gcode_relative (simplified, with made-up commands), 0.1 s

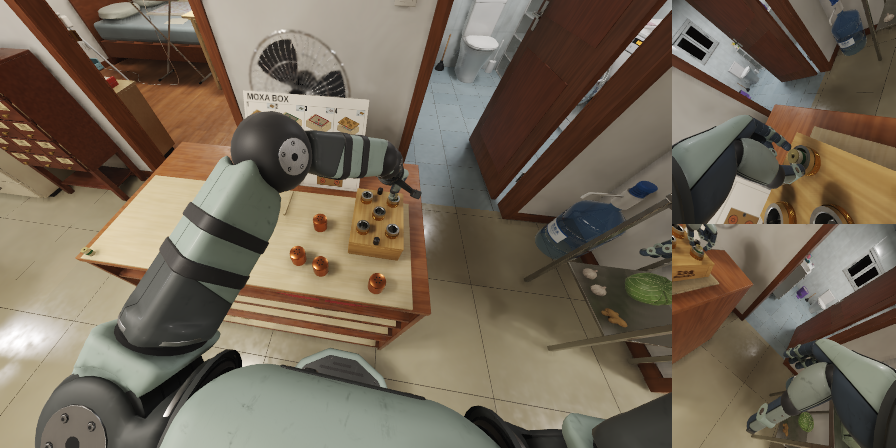R 345 -461 287, 1 0 -100, 100 -4 1, 81, tips 13 -10 103, 18 89 104, 3 90 105, -11 90 102. L 615 -75 119, 0 -2 -100, -92 40 -1, 14, tips 12 -21 105, 13 -57 106, 6 -36 60, -8 -34 53. Base. Head 11 54. Camera 126 11 613, 57 11 -81, 19 -98 0

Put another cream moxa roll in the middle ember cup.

T2 G91 G1 X-5.1 Y12.1 Z6.0 A0.3 B-0.2 C0.0 S15.9
T2 M100 (middle) 0.0 0.0 1.0
T2 M100 (ring) 0.0 0.0 1.0
